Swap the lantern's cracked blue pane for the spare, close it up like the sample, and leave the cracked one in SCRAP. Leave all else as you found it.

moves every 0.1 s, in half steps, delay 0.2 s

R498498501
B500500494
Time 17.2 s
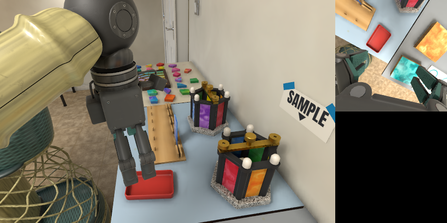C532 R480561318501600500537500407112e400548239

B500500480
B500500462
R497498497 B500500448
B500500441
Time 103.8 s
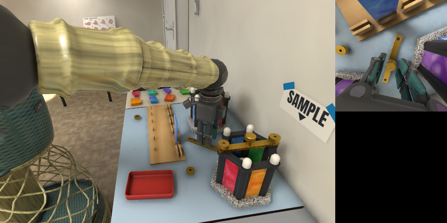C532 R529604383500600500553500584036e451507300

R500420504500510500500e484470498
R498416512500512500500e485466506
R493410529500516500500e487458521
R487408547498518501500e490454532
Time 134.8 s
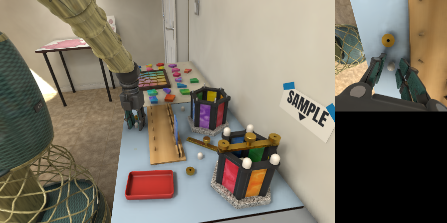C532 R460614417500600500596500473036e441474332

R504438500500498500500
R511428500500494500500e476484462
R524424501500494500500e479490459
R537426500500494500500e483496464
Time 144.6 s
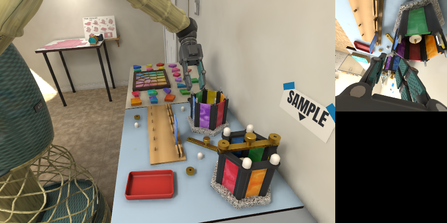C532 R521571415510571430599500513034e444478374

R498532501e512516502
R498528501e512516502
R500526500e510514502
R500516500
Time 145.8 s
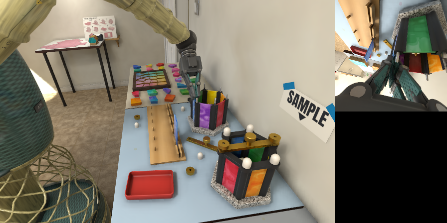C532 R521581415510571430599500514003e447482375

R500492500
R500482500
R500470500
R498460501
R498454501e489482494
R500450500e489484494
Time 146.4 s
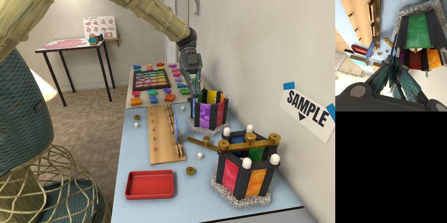C532 R521576415510571430599500514003e445479375

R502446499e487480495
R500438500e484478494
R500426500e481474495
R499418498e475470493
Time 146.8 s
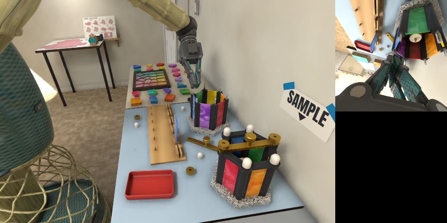C532 R521565415510571430599500514000e441474373

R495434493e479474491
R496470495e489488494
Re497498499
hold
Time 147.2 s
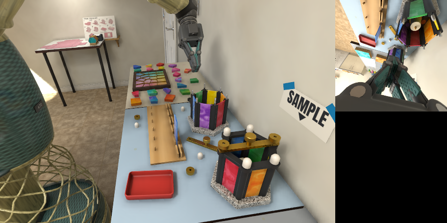C532 R520550414510571430599500514000e437469371

R500506500500500500536
R498524501
R501544502
R502554504
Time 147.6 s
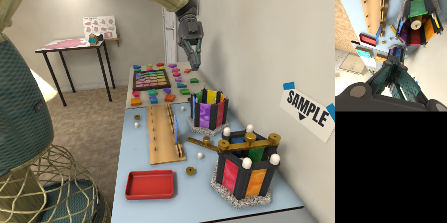C532 R520551414510571430599500514003e438470372

R502548504e518522506
R501534502
R500526500500500500500
R501526502
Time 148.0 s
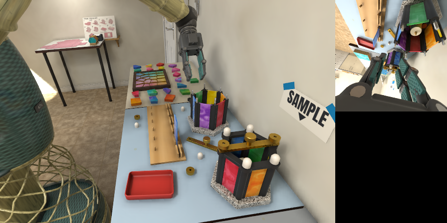C532 R521563414510571430599500514036e441474373

R501530502
R501530502
R500524500
hold
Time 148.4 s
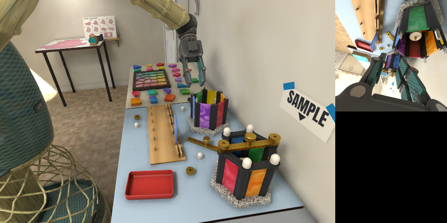C532 R521568415510571430599500514036e443477374

R499502503
hold
hold
hold
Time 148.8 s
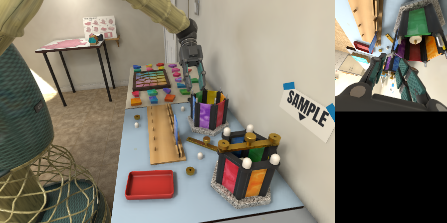C532 R521571415510571430599500514036e443477375

R500518500498500501482e511512500
R501536502
R501540502
R500532500
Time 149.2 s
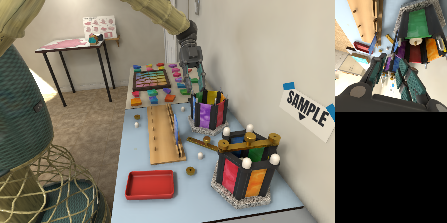C532 R521574415509570430599500514019e445479375

R497526499
R498524501
R500516500
hold
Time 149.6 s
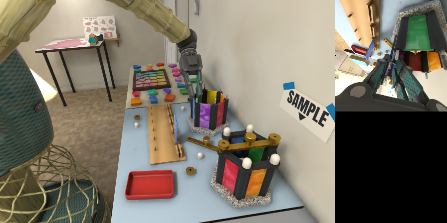C532 R521581415509570429599500513018e446482377

hold
R500500500502502499482
hold
R500500500500500500500
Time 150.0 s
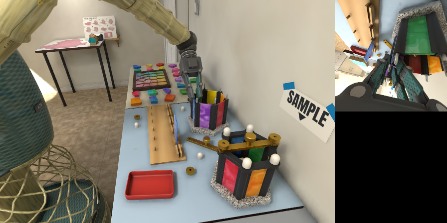C532 R521582415509571430599500513018e447482377

hold
hold
hold
R500490500
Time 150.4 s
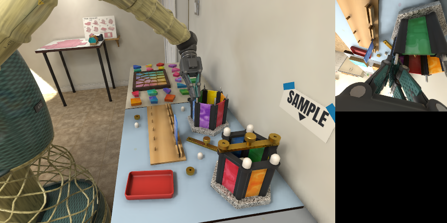C532 R521582415509571430599500513004e447482377

R500482500
R501472502e494492492
R497462503e493488488
R497454503
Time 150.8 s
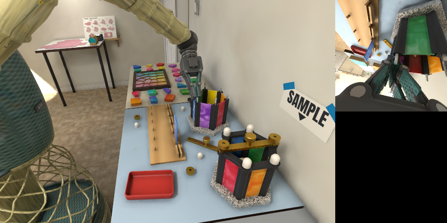C532 R521580415509570429599501513004e446482376

R498444505
R500462504
hold
hold
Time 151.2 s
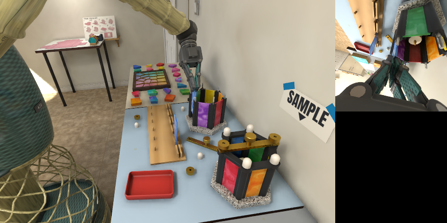C532 R520570415509571430599500513003e444478375

hold
hold
R500502500
R498498501499498498500
R496492502
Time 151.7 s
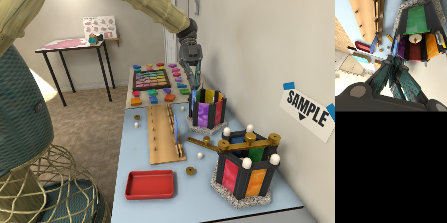C532 R521570415509571430599501513003e443478375

R494482502500498500500
R496474502500498500500
R498470501
R499468498e494490490
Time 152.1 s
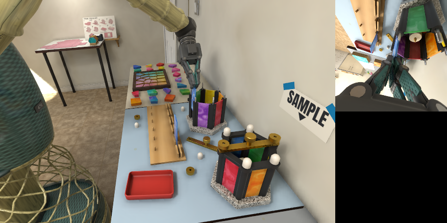C532 R520567416510571430599500515003e442475375

R500462500
R500450500
R498436501
R492426492501502497500e478470483
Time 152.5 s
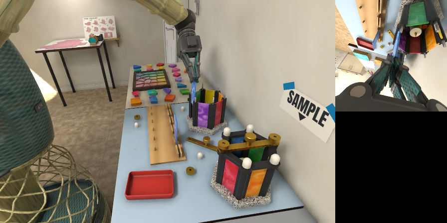C532 R520560415510571430599500515003e439472374

R487426479502504495500e472464470
R473458451504508490500e466456449
R457494429508510482500e459452428
R448518418510510476500e455450417
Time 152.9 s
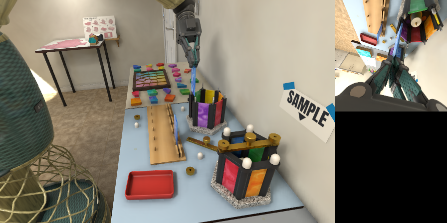C532 R517545410512571431599496512003e433464367

R444530413510510472500e450454417
R444536408508510473500e452460421
R442540407507510475500e451466425
R441540405505510476500e452470431
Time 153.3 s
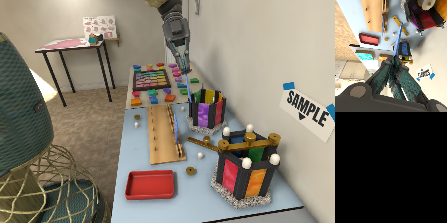C532 R507550394520572434597477505003e422454349

R442540407505510476500e452474438
R442538407503510477500e455476443
R441538405503510475500e454480448
R441540405502510473500e457482455
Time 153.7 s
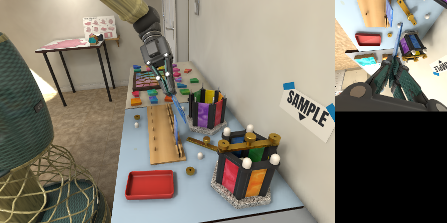C532 R494559373530571436591459497003e412448335

R442540407500510474500e463486463
R447538414498510470500e474490478
R454538426496510469500e487494495
R463536444496508480500
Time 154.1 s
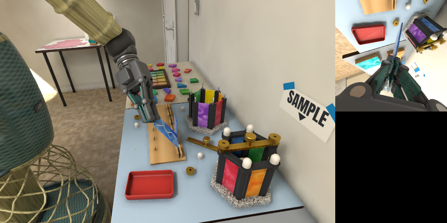C532 R482568353539564434581442491003e404445327

R472534460499504492500
R481532471
R487532479499502498500
R494530490498502496500e526514504
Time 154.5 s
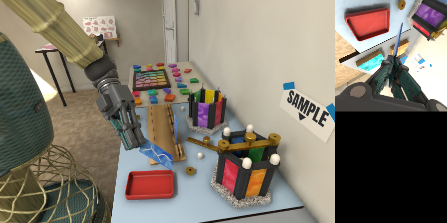C532 R474577340544558432572432488003e404446326

R497524497
R497514499
hold
hold
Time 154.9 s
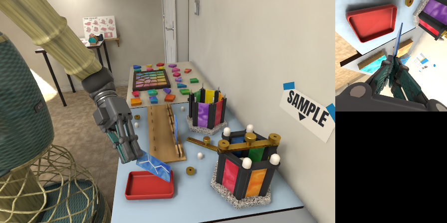C532 R473582339544557431571430488003e409448327

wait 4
R501498502
hold
hold
hold
R500522500
